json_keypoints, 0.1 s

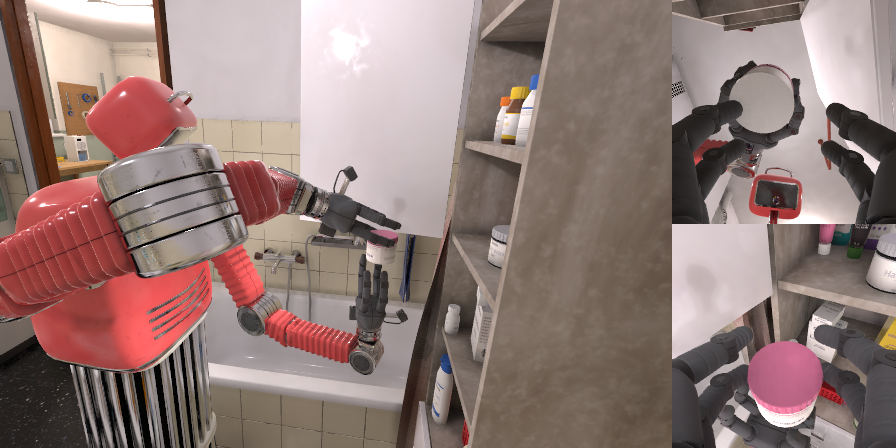R 530 89 277, 82 43 -38, 47 -88 0, 49, tips 19 -32 147, 18 32 146, -18 37 147, -18 -36 146. L 514 109 174, 0 -2 100, -16 99 2, 67, tips 18 41 147, 18 -41 146, -18 -41 146, -18 42 147. Camera 521 -605 487, -13 95 -29, 99 14 4
{"right": {"points": [431.5, 36.8, 321.7, 513.7, 119.1, 276.5, 545.8, 58.5, 276.6], "thumb": [18.6, -32.2, 146.5], "index": [18.4, 32.3, 146.4], "middle": [-18.4, 36.9, 147.1], "ring": [-18.4, -35.8, 146.4]}, "left": {"points": [513.4, 111.7, 54.3, 506.8, 151.5, 175.3, 520.5, 66.0, 173.2], "thumb": [18.2, 41.3, 146.7], "index": [18.4, -41.4, 146.4], "middle": [-18.4, -41.2, 146.1], "ring": [-18.4, 41.8, 146.8]}}

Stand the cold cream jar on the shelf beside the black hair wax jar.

{"right": {"points": [451.4, 12.7, 337.3, 540.4, 87.7, 292.1, 567.3, 24.1, 292.1], "thumb": [18.5, -32.0, 147.1], "index": [18.4, 32.5, 147.0], "middle": [-18.4, -4.7, 132.7], "ring": [-18.4, 4.5, 132.8]}, "left": {"points": [507.2, 135.6, 50.7, 500.6, 162.6, 175.2, 513.5, 77.6, 164.1], "thumb": [18.4, 41.9, 146.8], "index": [18.4, -41.8, 147.2], "middle": [-18.4, -41.3, 146.2], "ring": [-18.4, 41.7, 146.9]}}
